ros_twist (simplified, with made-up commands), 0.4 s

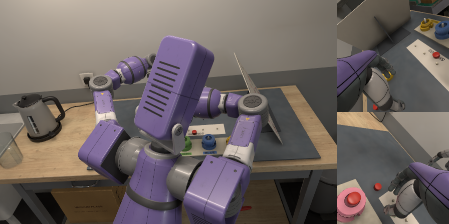R 406 214 96, 0 -1 -100, 53 85 0, 32, tips 15 23 125, 23 70 126, 7 70 126, -10 40 66. L 589 280 138, 0 -1 -100, -46 89 -1, 62, tips 15 -8 124, 23 -85 125, 6 -85 125, -10 -40 66. Base. Camera -308 -353 855, 63 50 -59, 54 -83 -12

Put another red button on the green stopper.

right_twist: {linear: {x: 0.014, y: 0.124, z: -0.084}, angular: {x: 0.00, y: 0.00, z: 0.00}}
right_gripper: {position: 0.032}
right_thumb: {thumb_x: 0.000, thumb_y: 0.000, thumb_z: 0.000}
right_index: {index_x: 0.000, index_y: 0.000, index_z: 0.000}
right_middle: {middle_x: 0.000, middle_y: 0.000, middle_z: 0.000}
right_ring: {ring_x: 0.000, ring_y: 0.000, ring_z: 0.000}
left_twist: {linear: {x: 0.023, y: 0.042, z: -0.027}, angular: {x: 0.01, y: 0.00, z: 0.19}}
left_gripper: {position: 0.062}
left_thumb: {thumb_x: 0.000, thumb_y: 0.000, thumb_z: 0.000}
left_index: {index_x: 0.000, index_y: 0.000, index_z: 0.000}
left_middle: {middle_x: 0.000, middle_y: 0.000, middle_z: 0.000}
left_ring: {ring_x: 0.000, ring_y: 0.000, ring_z: 0.000}
cmd_vel: {linear: {x: 0.000, y: 0.000}, angular: {z: 0.000}}
